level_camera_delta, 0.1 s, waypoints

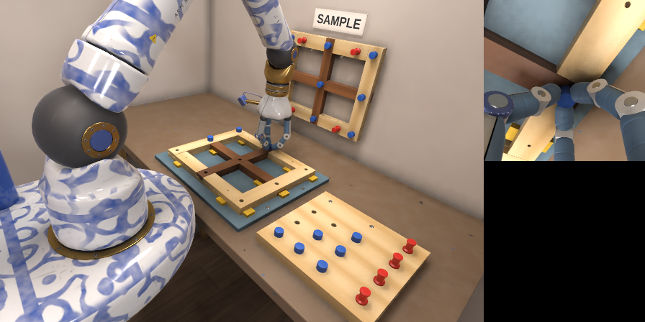R 103 381 742, 0 100 0, 76 0 65, 10, tips 0 -12 145, 12 8 145, -11 6 145. Base. Camera 1276, 3 51 86, 100 -6 0

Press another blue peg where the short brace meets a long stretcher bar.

R500505500499500500490t500508496i489494494m511494493 B500499500
